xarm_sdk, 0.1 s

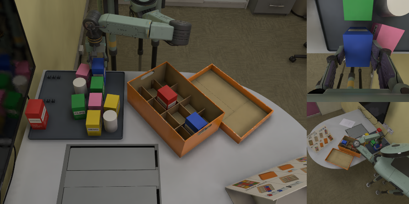R 399 -293 125, 0 0 -100, -33 -94 0, 55. Base. Camera 1389 -469 1098, -55 28 -79, 37 93 6
arm.set_servo_cartesian([399.3, -292.8, 125.5, 180.0, -0.1, -19.6])
arm.set_gripper_position(390)
base.move(0.0, 0.0, 0.0)

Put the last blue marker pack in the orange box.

arm.set_servo_cartesian([399.3, -292.8, 155.5, 179.9, -0.1, -19.6])
arm.set_gripper_position(371)
base.move(0.1, 0.1, 0.0)
